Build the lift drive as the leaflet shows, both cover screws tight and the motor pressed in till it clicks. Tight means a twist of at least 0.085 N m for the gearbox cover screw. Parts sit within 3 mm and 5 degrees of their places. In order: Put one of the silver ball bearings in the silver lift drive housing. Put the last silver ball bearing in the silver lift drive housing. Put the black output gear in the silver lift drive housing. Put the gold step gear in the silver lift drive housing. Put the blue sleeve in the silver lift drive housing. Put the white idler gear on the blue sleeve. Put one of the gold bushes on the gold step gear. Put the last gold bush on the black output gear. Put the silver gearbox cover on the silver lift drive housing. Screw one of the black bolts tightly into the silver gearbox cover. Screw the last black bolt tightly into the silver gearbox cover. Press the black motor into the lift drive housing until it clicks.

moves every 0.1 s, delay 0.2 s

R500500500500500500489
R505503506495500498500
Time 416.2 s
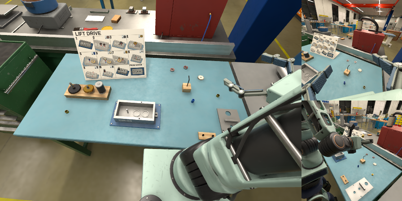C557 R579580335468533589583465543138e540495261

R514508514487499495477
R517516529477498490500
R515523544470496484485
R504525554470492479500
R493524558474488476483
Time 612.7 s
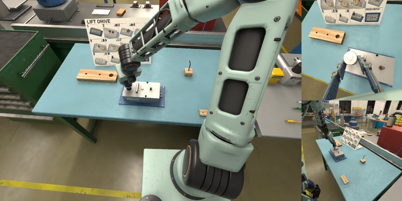C557 R468632370481588543591500541044e539511311

R500504500
R500505500
R501506500
R500505499
R500504499
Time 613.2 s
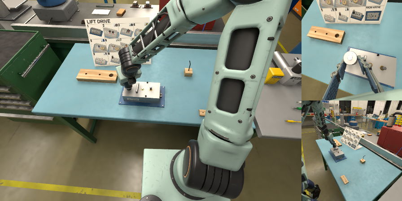C557 R468635370481588543591500541044e538513313

hold
hold
hold
hold
R500500500
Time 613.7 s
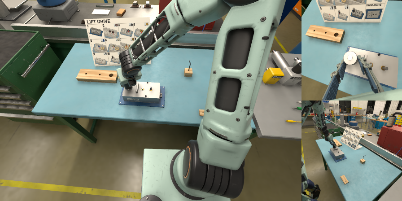C557 R468637370481588543591500541044e537513314

R500502500
R500503499
R501505500
R500508500
R500511500
R500511500499500499500
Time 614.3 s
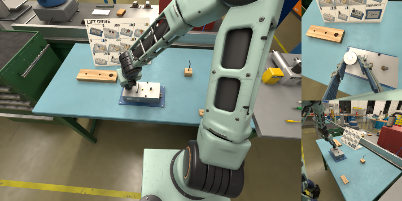C557 R468638370480588544591500541044e537514315

hold
R500501500
R500498500
R500496500
R500494500
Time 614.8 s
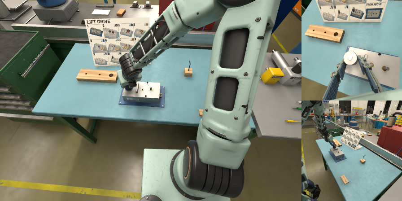C557 R468639370481588544591500541044e537514316

hold
hold
hold
hold
hold
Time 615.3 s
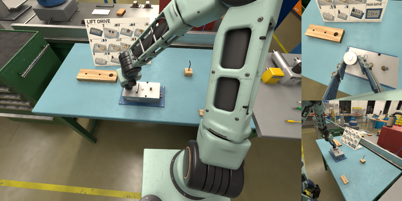C557 R468638370481588543591499541044e537514315

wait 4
R500500500
R500503500
R500506499
R501508499
R501508499
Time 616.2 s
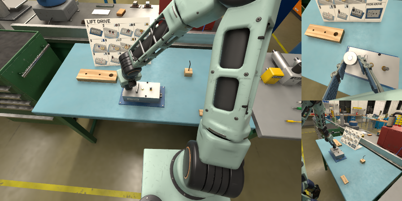C557 R468639370481588544591499541044e536514316

hold
R500502500
R500498500
R500495500
R500494500
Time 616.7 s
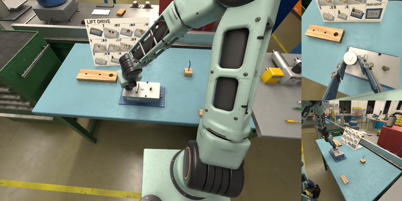C557 R468639369481588544591500541044e536514315

hold
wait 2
R500496500
R500498500
R500499500
hold
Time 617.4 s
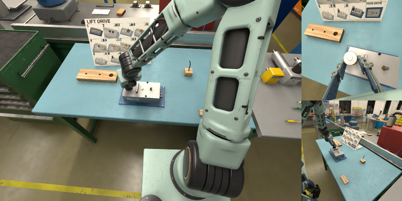C557 R468639370481588543591500541044e536514316

hold
R500500500500500500516
hold
hold
hold
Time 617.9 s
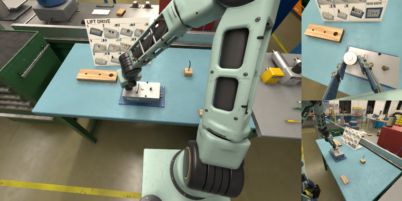C557 R467639370481588543591500541049e536514316

hold
hold
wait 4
R501501500
hold
hold
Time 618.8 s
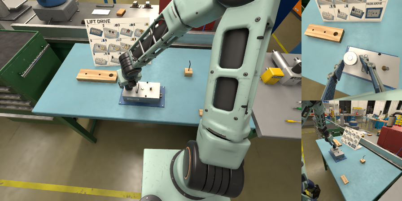C557 R468639370481588543591500541060e536514316

hold
R500493499
R500485499e505493490
R500472500e508488482
R500463501e510484476
R500459500e512484474
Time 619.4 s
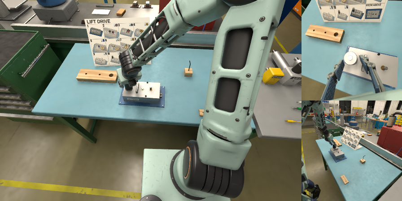C557 R468635369481588543591500541060e538511311

R500461500e512488477
R500469500e510491483
R499480500
R499491500
hold
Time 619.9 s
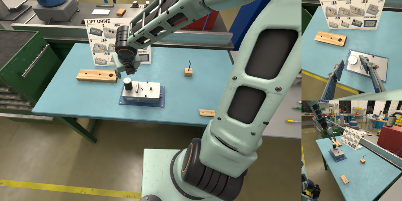C557 R468616369481588543591499541060e543505301

R500500500
hold
hold
hold
hold
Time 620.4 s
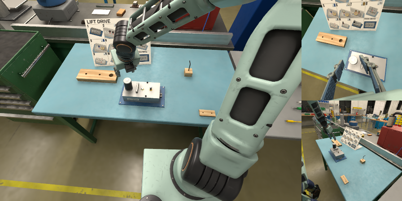C557 R468615369481588543591499541060e543505300

hold
hold
hold
hold
hold
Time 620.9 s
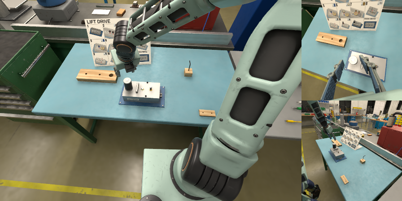C557 R468615369481588543591499541060e543505300

done
